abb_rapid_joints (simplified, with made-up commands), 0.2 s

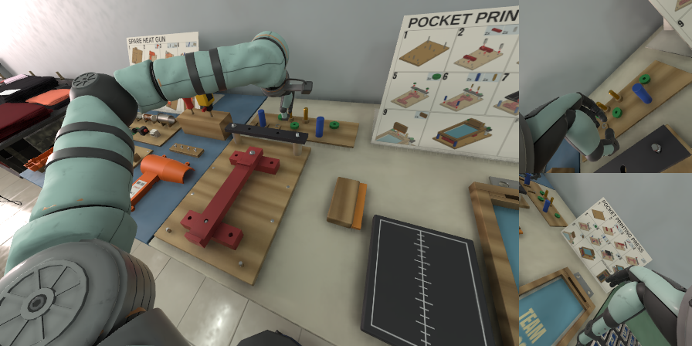R joints 108 91 -62 106 124 -89 51, 540 -272 1085, 0 0 -100, 94 34 0, 81, tips 13 -10 103, 18 89 104, 3 90 105. L joints 102 81 -78 102 94 -85 92, 618 306 952, 0 0 -100, -95 -30 0, 7, tips 14 -25 90, 15 -54 92, 5 -37 62. Torso joints 144. Base. Head 36 35. Camera 201 52 1252, 49 49 -72, 57 -81 -16
T_ROB_R: MoveAbsJ [107.5,91.0,-61.6,106.1,124.2,-88.6,50.9], v10, fine, tool0;
T_ROB_R: g_MoveTo 80.6;
T_ROB_R: Set_thumb [12.7,-10.5,103.3];
T_ROB_R: Set_index [17.8,89.1,104.2];
T_ROB_R: Set_middle [3.4,89.7,105.2];
T_ROB_L: MoveAbsJ [102.2,80.5,-78.2,101.9,94.0,-85.2,92.1], v10, fine, tool0;
T_ROB_L: g_MoveTo 7.1;
T_ROB_L: Set_thumb [14.3,-25.4,90.2];
T_ROB_L: Set_index [14.6,-53.7,91.7];
T_ROB_L: Set_middle [5.5,-36.5,61.9];
Set_torso [144.0];
Set_base [0.0,0.0,0.0];
Set_head [36.2,34.6];

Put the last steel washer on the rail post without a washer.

T_ROB_R: Set_thumb [12.6,-10.3,103.3];
T_ROB_R: Set_index [17.8,89.0,104.3];
T_ROB_R: Set_middle [3.4,89.6,105.3];
T_ROB_L: MoveAbsJ [99.1,81.9,-75.4,97.6,95.2,-77.1,74.8], v100, fine, tool0;
T_ROB_L: g_MoveTo 7.8;
T_ROB_L: Set_thumb [14.3,-24.8,90.3];
T_ROB_L: Set_index [14.0,-53.8,91.7];
T_ROB_L: Set_middle [5.7,-36.6,62.0];
